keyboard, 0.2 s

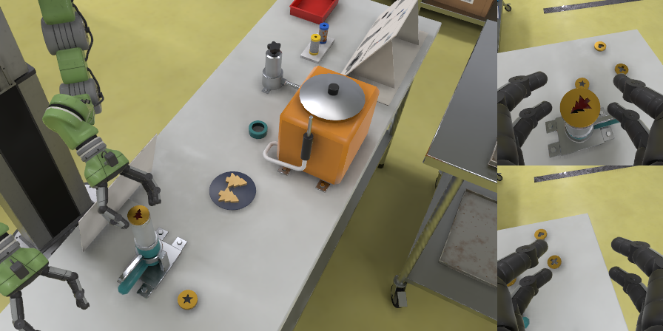R -336 912 343, 59 61 -52, -66 0 -75, 66, tips 18 -41 147, 18 41 147, -18 41 147, -18 -41 146. L -236 942 593, 57 60 -56, -70 1 -71, 68, tips 18 42 147, 18 -42 147, -18 -40 147, -18 40 147. Base. Camera 1187, 0 80 61, 100 0 0

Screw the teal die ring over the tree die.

L> d5 r17 w9 k1 q2 j2 x3 index 0 1 0
